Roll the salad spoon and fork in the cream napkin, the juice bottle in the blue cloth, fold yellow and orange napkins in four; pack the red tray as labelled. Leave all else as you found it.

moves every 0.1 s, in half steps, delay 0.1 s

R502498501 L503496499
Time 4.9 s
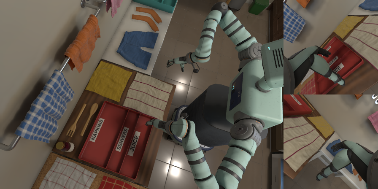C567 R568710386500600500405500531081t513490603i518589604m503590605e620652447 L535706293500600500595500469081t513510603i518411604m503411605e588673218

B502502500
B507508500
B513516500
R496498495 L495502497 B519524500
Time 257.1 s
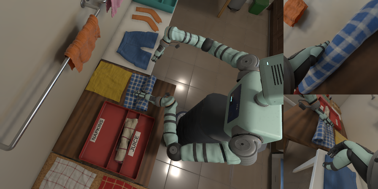C567 R542730414500600500428500431025t513520604i518558605m503558605e627707433 L521753348457589514585546473026t547414564i522380582m503371585e560712261

Lt500499499
Lt500499499
hold
hold
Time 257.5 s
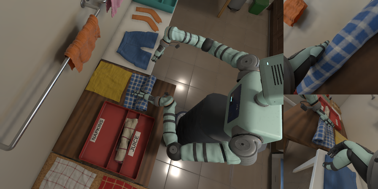C567 R543730414500600500428500431025t513520604i518558605m503558605e627707433 L519754348457589514585546473025t548413563i522380582m503371585e559711261

L501500498
hold
L502494497
L503482495
L505472496
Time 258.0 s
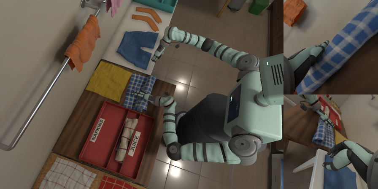C567 R542730414500600500428500431025t513520604i518558605m503558605e627707433 L519753348457589514585545473025t547413562i522380582m503371585e559711261

L512476496
L519488493
L524494492
L530494491
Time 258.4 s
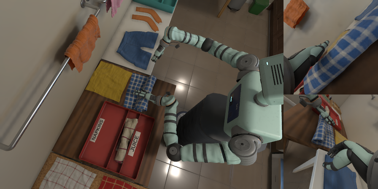C567 R542730414500600500428499431025t513520604i518558605m503558605e627707433 L522749347457589514585546473025t547413563i522380582m503371585e559711260

L535496490e504506493
L535498490
L532500492
L530504491
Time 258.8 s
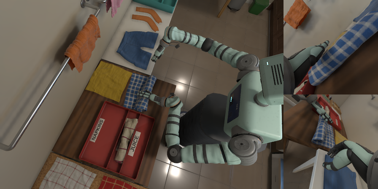C567 R542730414500600500428500431025t513520604i518558605m503558605e627707433 L529749346456589514585546473025t547413563i522380582m503371585e561714258

L530506491
L526508493
hold
L504498498
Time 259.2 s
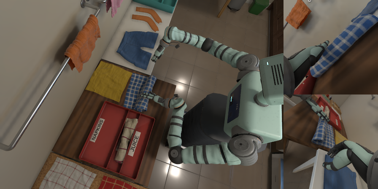C567 R542730414500600500428500431025t513520604i518558605m503558605e627707433 L535751344457589514585546473025t547413563i522380582m503371585e564718257

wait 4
L499498497
hold
hold
L501502498
L501506498
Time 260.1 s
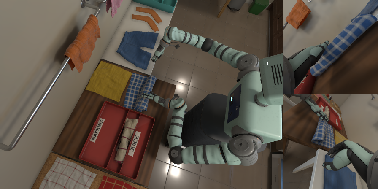C567 R542730414500600500428500431025t513520604i518558605m503558605e627707433 L535751344456589514585546473025t547413563i522380582m503371585e564718257

L503506499
L503506499
hold
hold
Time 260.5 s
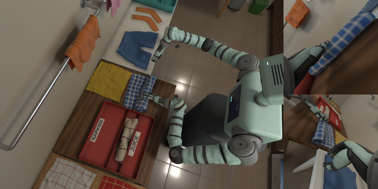C567 R542730414500600500428500431025t513520604i518558605m503558605e627707433 L535753344457589514585546473025t547413563i522380582m503371585e564718257

hold
L498498499
L489498502
L483498503
L482498505
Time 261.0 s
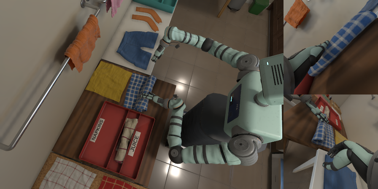C567 R542730414500600500428500431025t513520604i518558605m503558605e627707433 L533753345457589514585546473025t547413563i522380582m503371585e564718258

L482498505
L482498505
L483498503
L483498503
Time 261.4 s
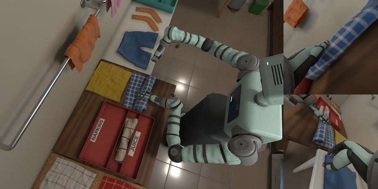C567 R542730414500600500428500431025t513520604i518558605m503558605e627707433 L529754346456589514585546473025t547413562i522380582m503371585e563717259

L481498504
L482498505
L482498505t500501501
L483498503
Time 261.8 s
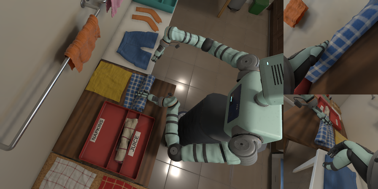C567 R542730414500600500428500431025t513520604i518558605m503558605e627707433 L525754348456589514585546473025t547412562i522380582m503371585e562715260

L483498503t500501501
L482500505
L482500505
L482500505
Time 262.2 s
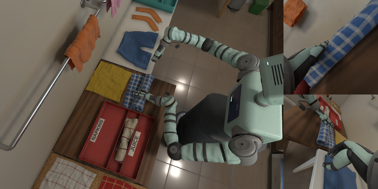C567 R543730414500600500428500431025t513520604i518558605m503558605e627707433 L520754349456589514585546473025t546413562i522380582m503371585e561714262

L481500504
L483500503
L483500503t501501502
L481500504
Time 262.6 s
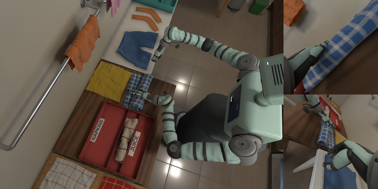C567 R542730414500600500428500431025t513520604i518558605m503558605e627707433 L516754351457589514585546473025t546413562i522380582m503371585e560712263

L481500504t500501502
L482500502
L483500503
L482500505
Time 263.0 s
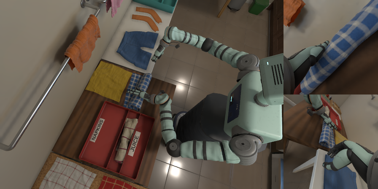C567 R543730414500600500428499431025t513520604i518558605m503558605e627707433 L512754352457589514585546473025t547413563i522380582m503371585e559711265

L482500505
L483498503
L481500504
L481500504t500500499
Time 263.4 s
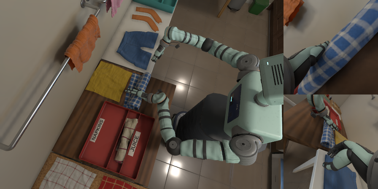C567 R542730414500600500428500431025t513520604i518558605m503558605e627707433 L508754353457589514585545473026t546413564i522380582m503371585e559710268

L483498503
L482500505t500499499
L486500503
L496500499
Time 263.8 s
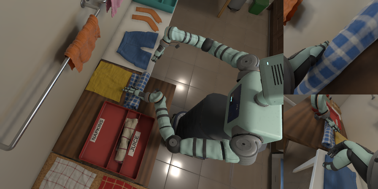C567 R542730414500600500428500431025t513520604i518558605m503558605e627707433 L503753355457589514585545473025t546413563i522380582m503371585e559709270

hold
hold
L505482496t501500500
L508470496
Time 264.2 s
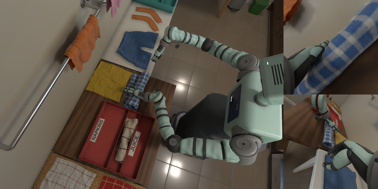C567 R543730414500600500428499431025t513520604i518558605m503558605e627707433 L503753355457589514585545473025t547413562i522380582m503371585e559708271

L511474495
L516486494
L526492493t499500500
L534494491
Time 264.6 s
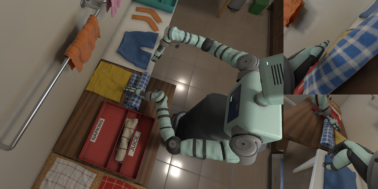C567 R542730414500600500428500431025t513520604i518558605m503558605e627707433 L506749354457589514585546473025t548413562i522380582m503371585e558708268

L537496491e502508489
L539498492e504508491
L539498492t498499500e507512493
L538498494
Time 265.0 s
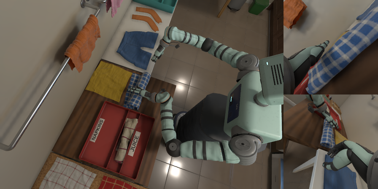C567 R542730414500600500428500431025t513520604i518558605m503558605e627707433 L514749352456589514585546473025t547413562i522380582m503371585e559710266

L538502494t501500500
L535508494
L522516495t501500500
L512522496
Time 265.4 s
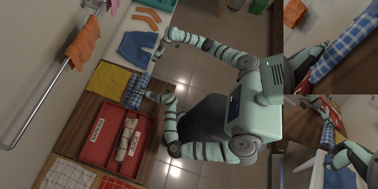C567 R542730414500600500428500431025t513520604i518558605m503558605e627707433 L521751352457589514585546473025t547413562i522380582m503371585e561714264

L504514498t501500500
L501502498
hold
Lt499500500
L499498497
